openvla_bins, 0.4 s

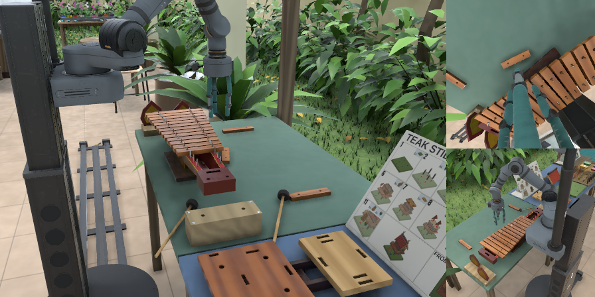R -20 -136 1480, 0 93 38, 31 36 -88, 56. Base. Camera 614, 0 -93 -38

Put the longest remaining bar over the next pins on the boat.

143 120 201 128 128 128 111 128 128 128
